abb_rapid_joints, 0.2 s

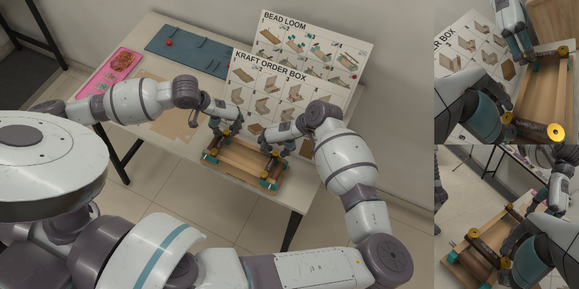R joints 72 51 -67 93 103 -71 -71, 638 -202 901, 1 1 -100, -21 98 1, 26, tips 21 34 153, 34 81 155, 9 81 154. L joints 60 34 -59 109 48 -65 12, 640 -9 900, -1 0 -100, -65 76 0, 27, tips 22 -34 153, 34 -82 155, 9 -82 154. Torso joints 525. Base. Camera -41 -398 2068, 45 28 -85, 47 -88 -5
T_ROB_R: MoveAbsJ [71.6,50.7,-66.5,93.2,103.3,-71.3,-70.7], vmax, fine, tool0;
T_ROB_R: g_MoveTo 26.4;
T_ROB_R: Set_thumb [20.9,34.4,152.7];
T_ROB_R: Set_index [34.1,81.2,154.8];
T_ROB_R: Set_middle [8.8,81.2,154.1];
T_ROB_L: MoveAbsJ [60.4,34.3,-58.8,108.5,48.5,-65.4,11.7], vmax, fine, tool0;
T_ROB_L: g_MoveTo 27.1;
T_ROB_L: Set_thumb [21.8,-34.1,153.3];
T_ROB_L: Set_index [33.5,-81.6,154.8];
T_ROB_L: Set_middle [9.1,-81.5,154.3];
Set_torso [524.7];
Set_base [0.0,0.0,0.0];

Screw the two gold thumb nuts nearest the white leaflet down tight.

T_ROB_R: MoveAbsJ [71.6,50.6,-66.6,93.2,103.1,-71.4,-70.3], vmax, fine, tool0;
T_ROB_R: g_MoveTo 24.6;
T_ROB_R: Set_thumb [20.9,35.4,153.7];
T_ROB_R: Set_index [34.1,79.2,154.8];
T_ROB_R: Set_middle [8.8,80.2,155.1];
T_ROB_L: MoveAbsJ [60.4,34.4,-58.8,108.6,48.4,-65.4,11.5], vmax, fine, tool0;
T_ROB_L: g_MoveTo 24.6;
T_ROB_L: Set_thumb [21.8,-36.1,153.3];
T_ROB_L: Set_index [33.5,-79.6,154.8];
T_ROB_L: Set_middle [9.1,-81.3,154.3];
